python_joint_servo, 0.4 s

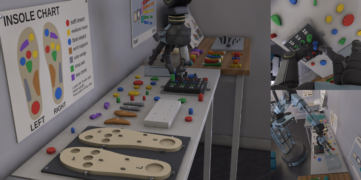R joints 11 54 -6 81 7 42 -2, 829 -212 869, 5 -2 -100, 95 -31 5, 19, tips 0 -23 176, 30 117 163, 0 20 178, -30 118 163. Torso joints 542. Base. Camera 154 814 1210, 61 -72 -32, -77 -64 -3
arm.servo_j([0.198, 0.941, -0.110, 1.421, 0.122, 0.736, -0.031])
arm.gripper.move(0.019)
arm.move_thumb(0.000, -0.023, 0.176)
arm.move_index(0.030, 0.117, 0.163)
arm.move_middle(0.000, 0.020, 0.178)
arm.move_ring(-0.030, 0.118, 0.163)
torso.move(0.542)
base.move(0.000, 0.000, 0.000)

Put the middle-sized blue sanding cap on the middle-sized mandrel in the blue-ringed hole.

arm.servo_j([0.150, 0.850, -0.123, 1.556, 0.129, 0.702, 0.025])
arm.gripper.move(0.021)
arm.move_index(0.030, 0.124, 0.158)
arm.move_middle(0.000, 0.021, 0.177)
arm.move_ring(-0.030, 0.125, 0.157)
